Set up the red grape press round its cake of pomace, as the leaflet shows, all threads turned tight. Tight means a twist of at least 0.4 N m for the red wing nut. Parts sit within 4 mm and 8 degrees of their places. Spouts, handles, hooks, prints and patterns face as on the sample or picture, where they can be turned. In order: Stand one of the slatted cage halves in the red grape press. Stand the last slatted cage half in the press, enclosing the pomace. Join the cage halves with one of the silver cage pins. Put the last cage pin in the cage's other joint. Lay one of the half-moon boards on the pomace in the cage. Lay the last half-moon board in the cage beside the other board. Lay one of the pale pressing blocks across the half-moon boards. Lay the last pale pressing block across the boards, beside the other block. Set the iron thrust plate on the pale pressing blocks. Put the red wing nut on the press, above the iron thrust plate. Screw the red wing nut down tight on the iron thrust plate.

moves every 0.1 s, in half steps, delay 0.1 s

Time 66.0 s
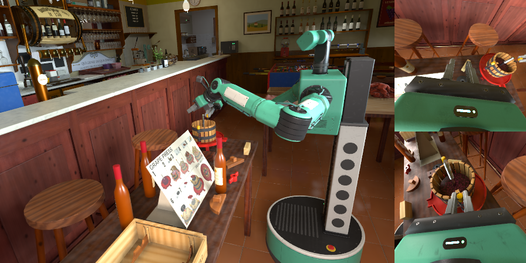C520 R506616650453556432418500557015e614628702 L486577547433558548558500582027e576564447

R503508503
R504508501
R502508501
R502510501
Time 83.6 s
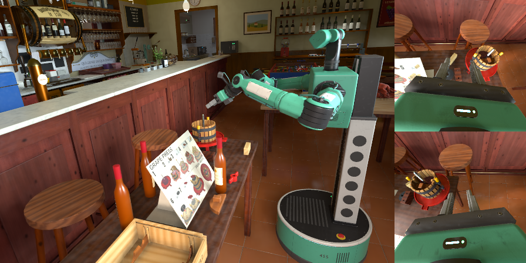C520 R551591679418558506508500600032e642590749 L511576565432558546556500583049e602564466

hold
hold
hold
hold
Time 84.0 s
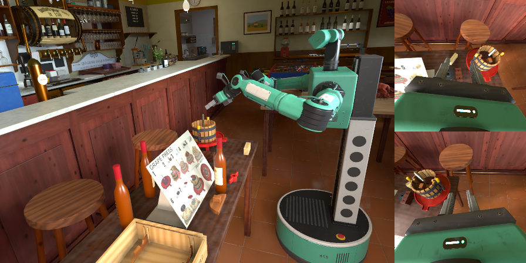C520 R551591678419558506508500600032e642590749 L510577564433558546556499583049e602564465

hold
hold
hold
L509510480
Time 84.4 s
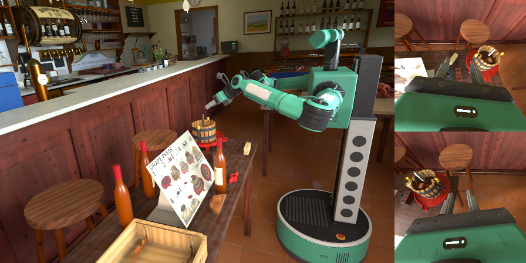C520 R550591678419558506508500600032e642590749 L510577564433558546556499583049e602564465

L518524453
L532536432
L541542422
L546546417500496500500
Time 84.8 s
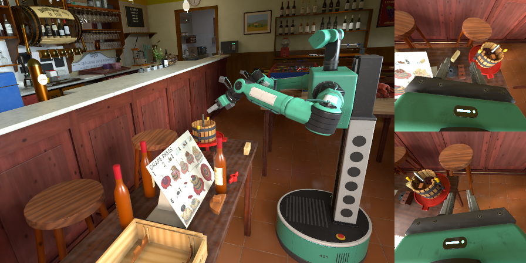C520 R550591678419558506508500600032e642590749 L513581555433558546556500583049e610567460

L548546417499494498500
L550546418497492497500
L548548417497492497500
L545550415499492498500e586526485
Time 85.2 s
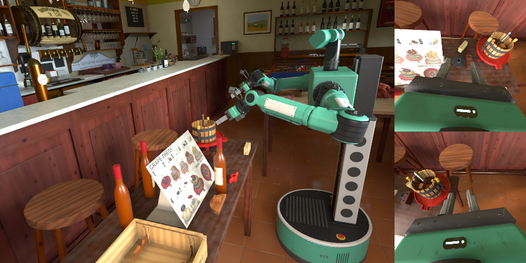C520 R551591678419558506508500600032e642590749 L524593536431559542552500585049e634574452

L541550414499492498500
L535550412499492498500
L529552412497492495500
L521552410499492496500
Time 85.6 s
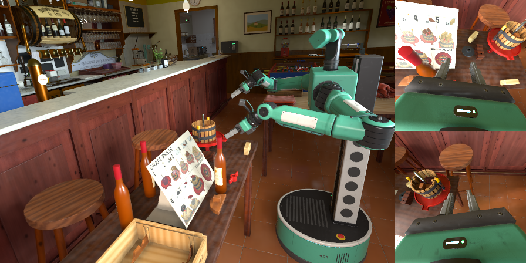C520 R551591678419558506508500600032e642590749 L531602520430560539548500588049e648577450

L517552411499492498500e551510501
L511556408499490498500e541510502
L505556408497490497500e531510502
L496556410497492497500
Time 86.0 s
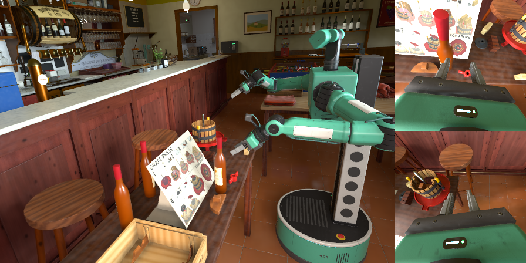C520 R551591678419558506508500600032e642590749 L534614501429562534543499590049e660579450

L487556414499492498500
L480560416499490498500
L474562419499490498500e473506499
L465566429499492498500e457508499
